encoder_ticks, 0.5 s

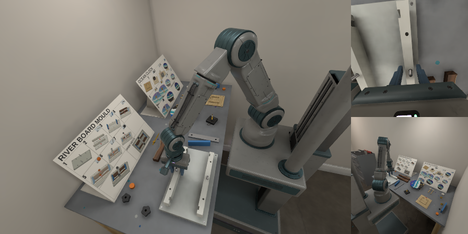R joints -37 27 10 116 -8 37 139, 372 322 50, 0 0 -100, 100 7 0, 36. Torso joints 519. Base. Camera 181 643 704, 35 -66 -66, -92 -39 -9
1624,2360,2167,3368,1955,2470,3633,36,519,0,0,2048

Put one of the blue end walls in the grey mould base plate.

1643,2287,2141,3360,2005,2538,3691,36,519,0,0,2048
